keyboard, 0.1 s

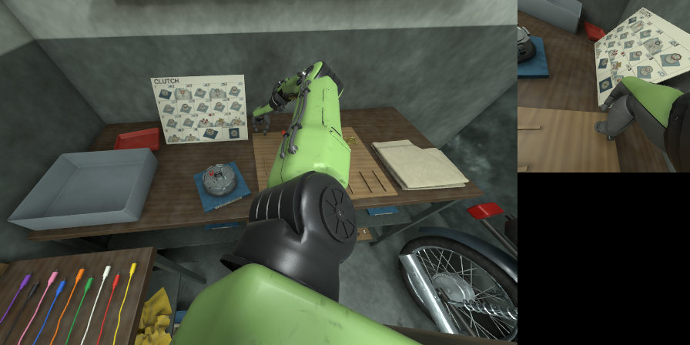R 8 531 674, -1 100 -8, -94 2 34, 14, tips 15 27 125, 15 68 126, 6 43 74, -10 40 66. Base. Head -66 52. Camera 616, 0 79 61, 100 0 0

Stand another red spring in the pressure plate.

> d15 r1 w8 e4 x1
